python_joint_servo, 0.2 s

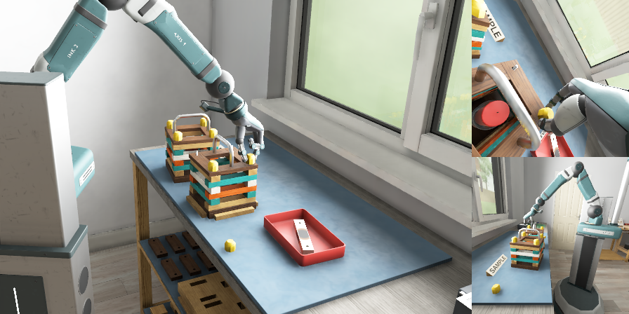R joints 67 27 111 9 -22, 271 -505 176, -23 -5 -97, 64 -76 -11, 11, tips 16 28 124, 17 64 125, 6 44 71. Torso joints 663. Base. Camera -1035 -507 714, 92 3 -38, 4 -100 3
arm.servo_j([1.177, 0.472, 1.934, 0.165, -0.390])
arm.gripper.move(0.011)
arm.move_thumb(0.016, 0.028, 0.124)
arm.move_index(0.017, 0.064, 0.125)
arm.move_middle(0.006, 0.044, 0.071)
torso.move(0.663)
base.move(0.000, 0.000, 0.000)

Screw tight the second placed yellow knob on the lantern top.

arm.servo_j([1.210, 0.478, 1.917, 0.213, 0.094])
arm.gripper.move(0.000)
arm.move_thumb(0.018, 0.055, 0.115)
arm.move_index(0.020, 0.041, 0.116)
arm.move_middle(0.006, 0.043, 0.070)
